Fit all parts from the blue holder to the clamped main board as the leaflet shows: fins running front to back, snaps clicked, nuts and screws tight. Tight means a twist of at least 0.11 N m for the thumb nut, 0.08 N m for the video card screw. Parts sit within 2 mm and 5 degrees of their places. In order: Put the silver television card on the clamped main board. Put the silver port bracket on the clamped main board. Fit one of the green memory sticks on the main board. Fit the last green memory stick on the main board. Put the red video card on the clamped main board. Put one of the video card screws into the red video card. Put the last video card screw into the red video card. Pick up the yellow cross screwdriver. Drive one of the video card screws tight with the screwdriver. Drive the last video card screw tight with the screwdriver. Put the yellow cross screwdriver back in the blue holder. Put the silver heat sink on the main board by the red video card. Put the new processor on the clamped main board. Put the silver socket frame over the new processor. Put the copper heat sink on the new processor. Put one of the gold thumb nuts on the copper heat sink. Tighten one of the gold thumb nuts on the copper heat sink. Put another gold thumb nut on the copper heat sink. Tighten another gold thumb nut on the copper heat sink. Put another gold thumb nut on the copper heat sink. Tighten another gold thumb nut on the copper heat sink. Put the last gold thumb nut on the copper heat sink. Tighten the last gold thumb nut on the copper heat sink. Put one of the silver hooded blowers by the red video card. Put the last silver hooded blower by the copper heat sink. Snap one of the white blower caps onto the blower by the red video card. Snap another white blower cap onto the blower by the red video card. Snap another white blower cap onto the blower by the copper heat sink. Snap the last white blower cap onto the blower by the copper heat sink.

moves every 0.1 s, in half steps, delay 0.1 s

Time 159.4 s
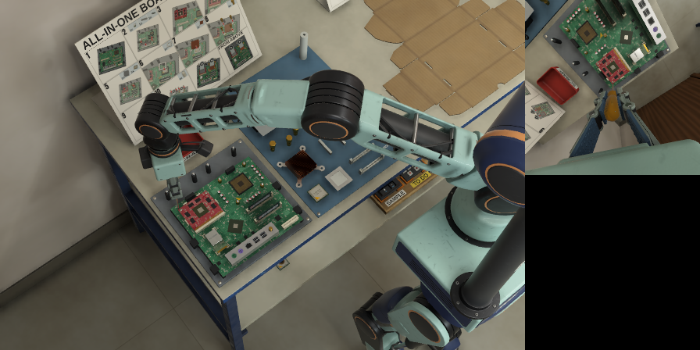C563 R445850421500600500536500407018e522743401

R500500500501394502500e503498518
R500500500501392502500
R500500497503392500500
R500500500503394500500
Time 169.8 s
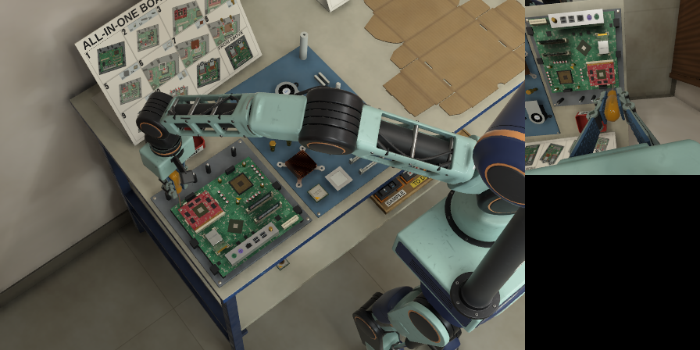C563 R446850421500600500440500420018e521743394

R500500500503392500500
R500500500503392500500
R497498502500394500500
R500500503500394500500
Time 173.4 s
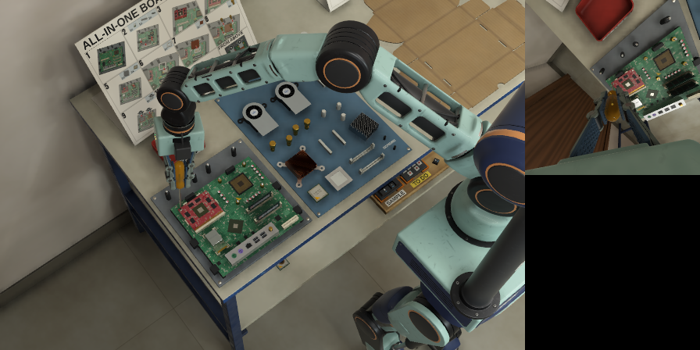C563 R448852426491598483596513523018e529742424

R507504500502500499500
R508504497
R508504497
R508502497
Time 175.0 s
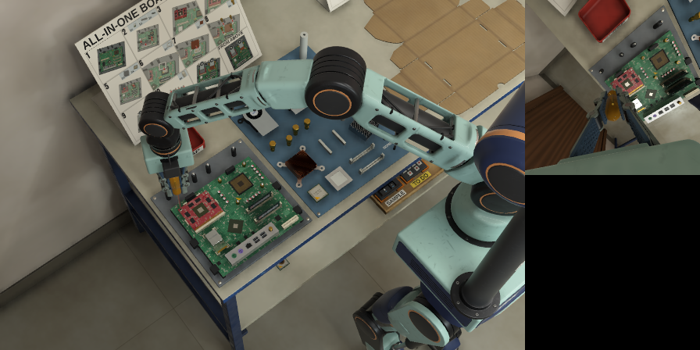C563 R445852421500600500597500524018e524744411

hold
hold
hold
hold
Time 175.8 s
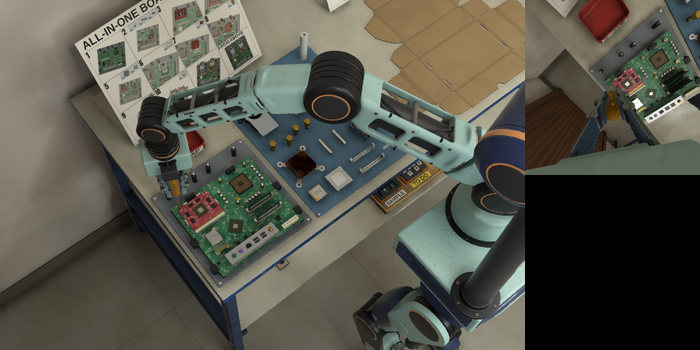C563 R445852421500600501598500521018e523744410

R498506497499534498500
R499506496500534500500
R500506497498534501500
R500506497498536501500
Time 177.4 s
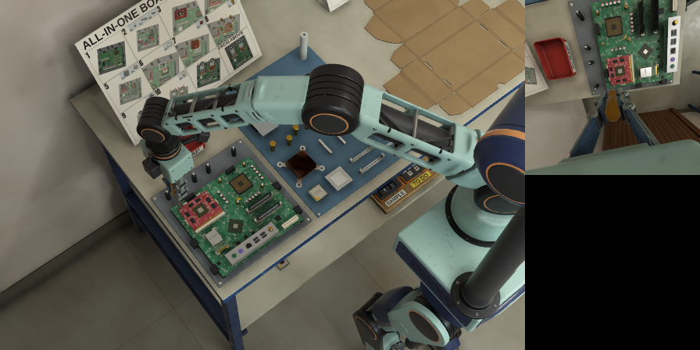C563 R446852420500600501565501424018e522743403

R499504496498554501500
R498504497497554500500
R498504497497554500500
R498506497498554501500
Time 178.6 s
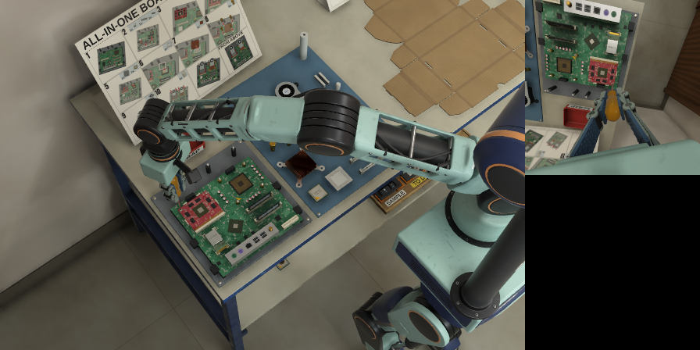C563 R446852420501600501449501414018e520745393

R497506500497554500500
R499506498498554501500
R498506497500554500500
R498506497500556500500
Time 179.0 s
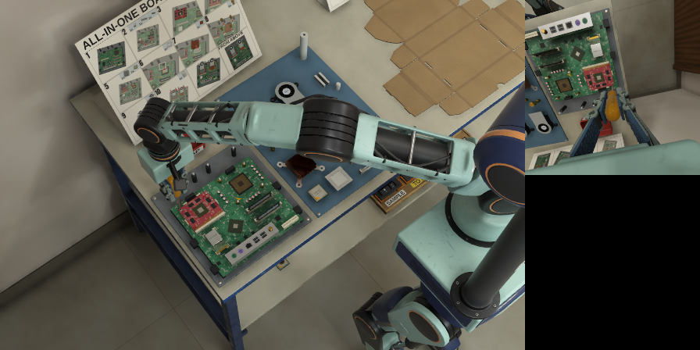C563 R446852420500600500419500441018e520746391

R498506497500554500500
R499506498498554501500
R499506498498556501500
R499506498498556501500
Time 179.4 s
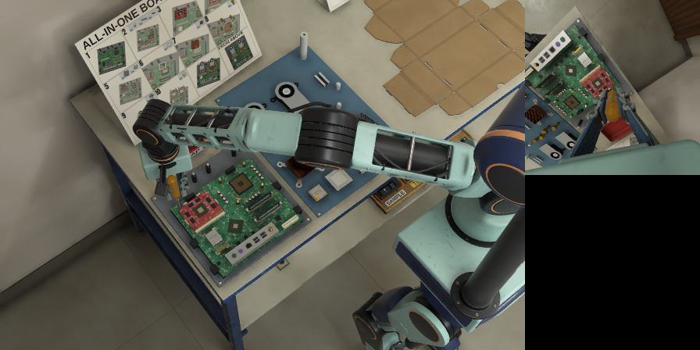C563 R445852420500600501402501478018e519747388

R498506497500554500500
R498506497500554500500
R499506498498554501500
R500500500500478500500
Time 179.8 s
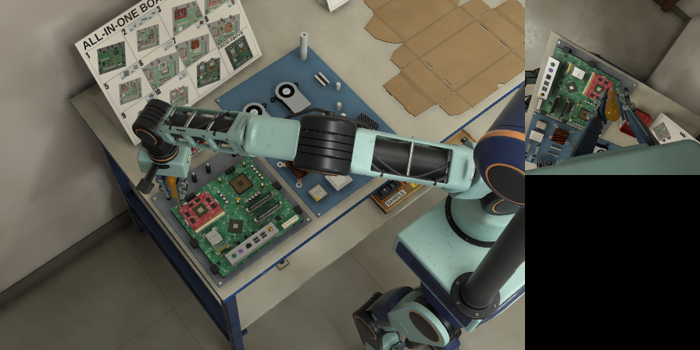C563 R445852420501600501402500520018e519749386

hold
hold
hold
hold
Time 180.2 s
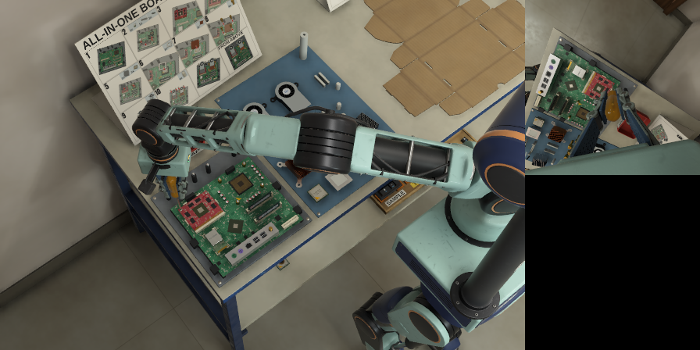C563 R445852420501600501401501510018e519748387

R500502500
R500504500500502500500
R498506501500508500500
R498506501500514500500
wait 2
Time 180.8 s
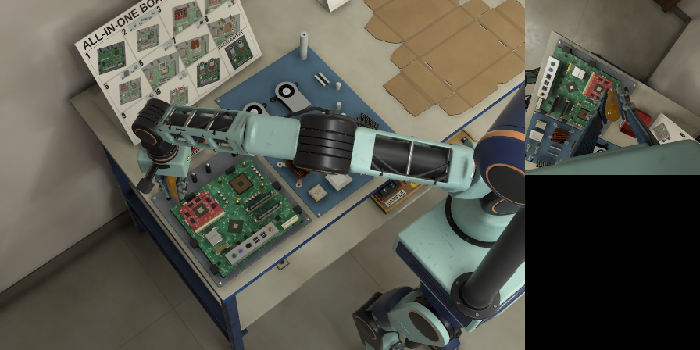C563 R445852420501600501401501516018e519749387

R500506500500506500500
R500506500500508500500
hold
hold
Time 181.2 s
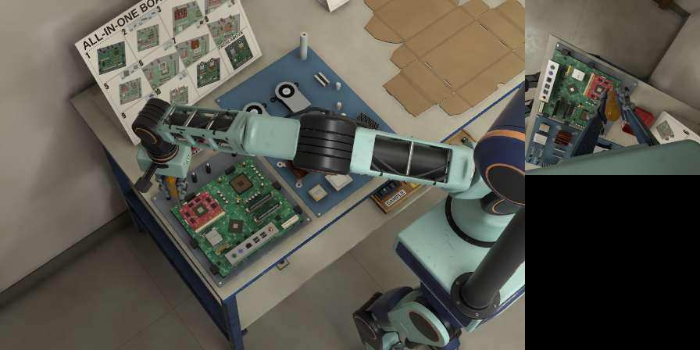C563 R445852420501600500402501520018e519749387

R500506500500506500500
R500506500500508500500
hold
hold
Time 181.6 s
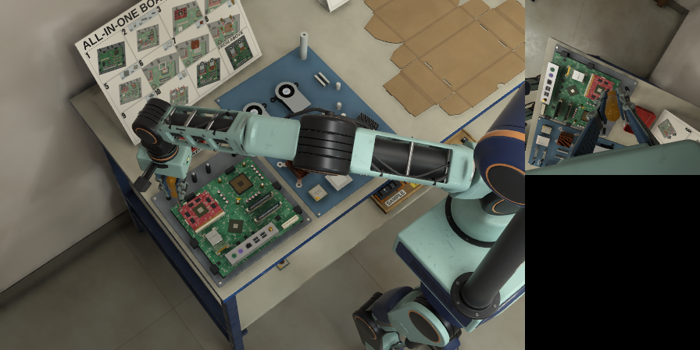C563 R445852420501600500403500523018e519749386

hold
R498506501500506500500
R498506501500508500500
hold
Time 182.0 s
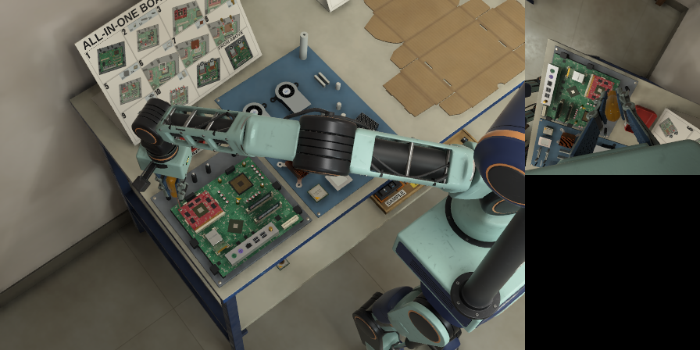C563 R445852420501600500403501526018e518749386

R502506499501502502500
hold
hold
R500506500500504500500
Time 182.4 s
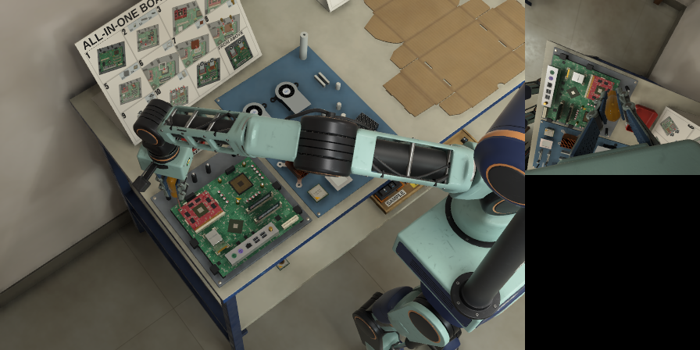C563 R445852420500600501404500527018e519748386

R500506500500508500500
hold
hold
R498506501499496498500
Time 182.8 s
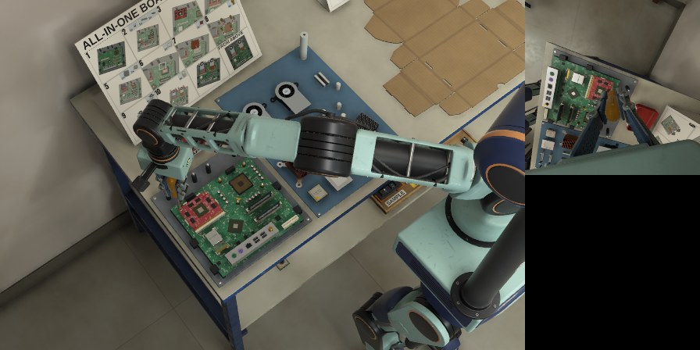C563 R445852419500600501404500529018e519748385

R498506501499492498500
R500506500500494500500
hold
hold
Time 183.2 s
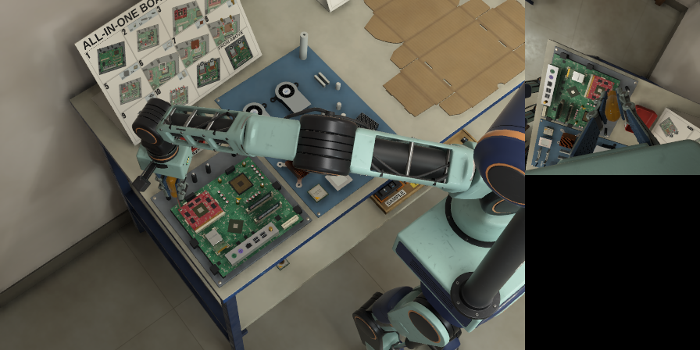C563 R445852420500600501403500526018e519749386

hold
R500500500500494500500
R500494500500488500500
R500478500
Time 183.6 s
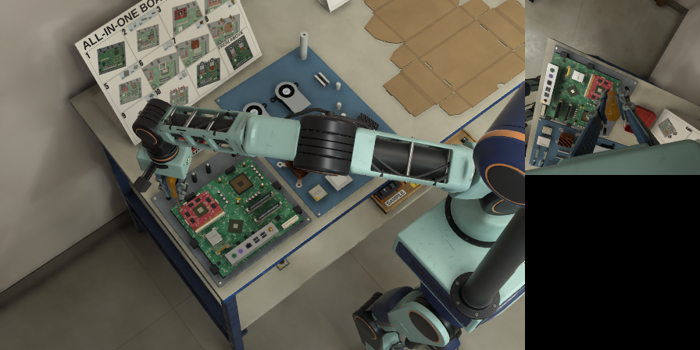C563 R445852420500600501403500523018e519748386

R501460504
R509444515500498500500
R523436533
R540448558500496500500e522460519
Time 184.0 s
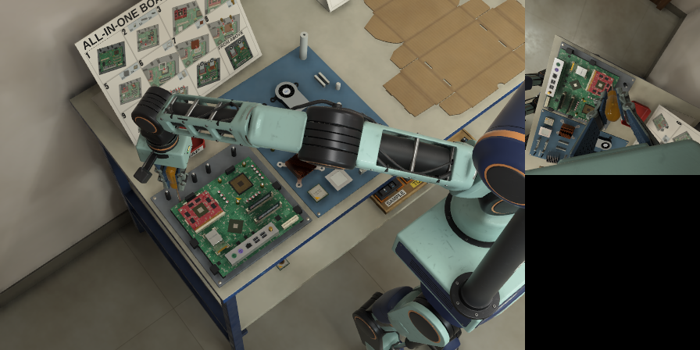C563 R447842422500600501402500519018e521744387

R551466579499494498500e520466530
R556484588499492498500e519472538
R558490592499492498500e516476541
R560494590500492500500e517478542
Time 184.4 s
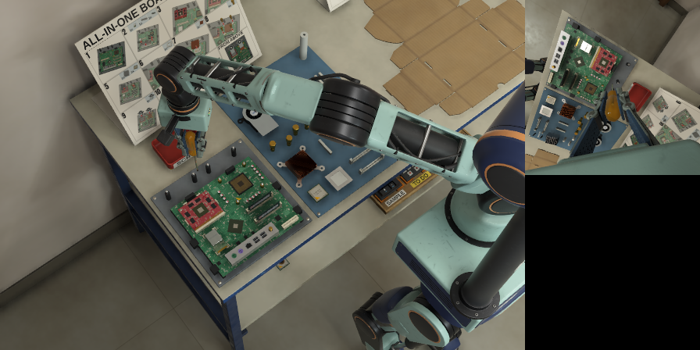C563 R458836439500600500401500514018e526736393

R558494589500494500500
R558494589502494499500
R556492586502492499500
R556494586502492499500
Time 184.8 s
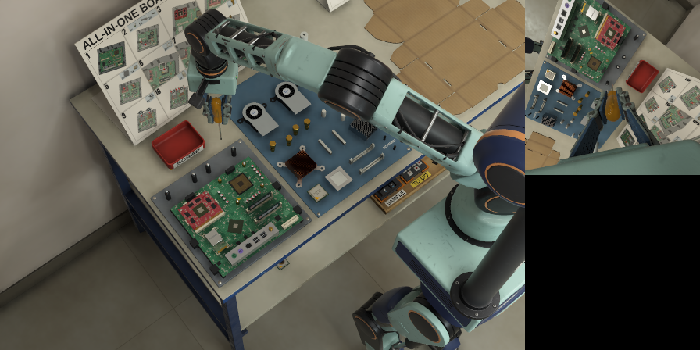C563 R471834458500600500400500509018e530731403

R560494590500494500500
R559494593500494500500
R557494590500492500500
R557494587500492500500
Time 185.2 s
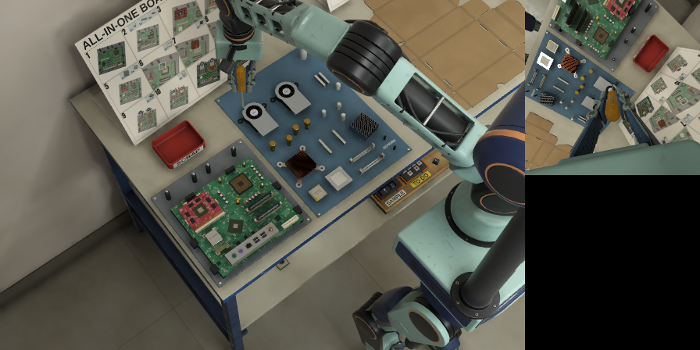C563 R484833478500600499400500503018e534730414

R559494586500494500500e512510549
R558494589502494499500
R556494588502492499500
R557494587500492500500
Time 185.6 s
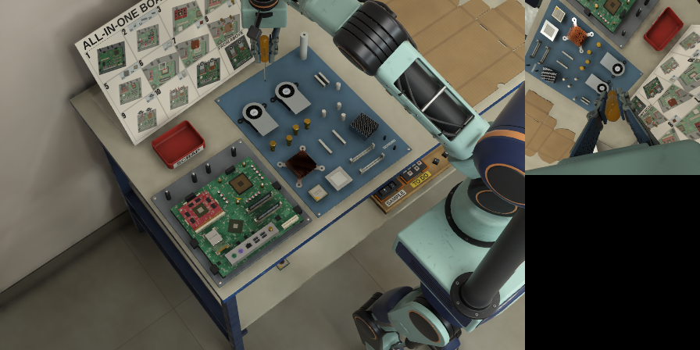C563 R496832497500600499400500498018e537732426

R560494590500492500500
R558494589500492500500
R557494587500492500500
R555496584500494500500
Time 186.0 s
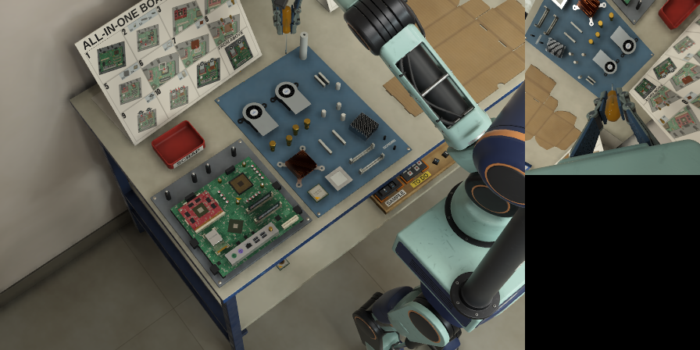C563 R509830517501600498400500492018e543737439

R551498579500494500500
R537504558
R522512536
R508512514503498500500
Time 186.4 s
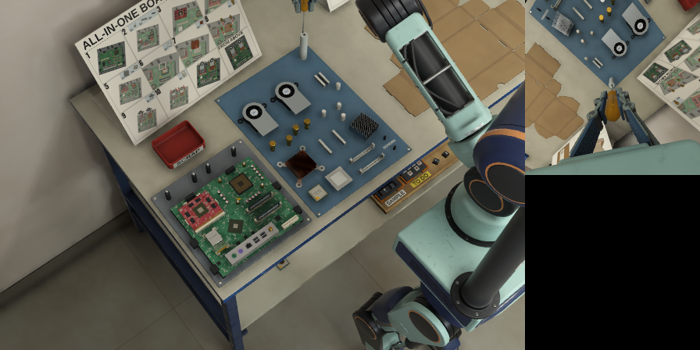C563 R519830532501600497401500488018e549745452

R502512503
R500506500
hold
R500502500
